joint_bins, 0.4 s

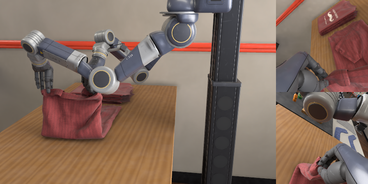R joints -4 42 -40 96 45 -91 -15, 402 107 996, -1 0 -100, 23 97 0, 0, tips 15 47 121, 19 59 126, 4 56 125, -13 51 122, -28 53 109. L joints 11 61 -23 54 55 -94 -60, 611 105 997, 0 1 -100, -24 97 1, 2, tips 14 -33 125, 21 -50 125, 5 -51 126, -13 -47 122, -28 -49 109. Torso joints 625. Base. Camera 99 1175 1309, 12 -95 -28, -99 -12 0

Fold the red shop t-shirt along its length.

128 128 128 128 128 128 128 0 128 128 128 128 128 128 128 128 128 128 128 128 128 128 128 128 128 128 128 128 128 128 1 128 128 128 128 128 128 128 128 128 128 128 128 128 128 128 128 127 104 128
